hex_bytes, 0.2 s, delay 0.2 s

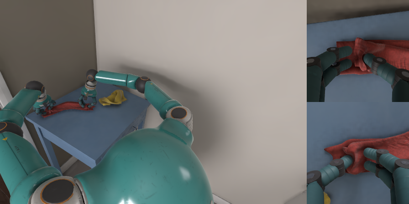R -324 707 799, -23 97 -1, -97 -23 -5, 17, tips 0 -17 145, 12 17 146, -12 17 146. L -523 698 708, -18 91 37, 65 -17 74, 18, tips 0 18 145, 12 -17 146, -12 -17 146. Base. Camera 1530, 10 60 79, 99 -16 0

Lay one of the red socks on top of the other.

7F67EA7E1800800800C348008008008007F37FF8007F27FE8137DF7EB800800800C68800800800800800800800800800800800800
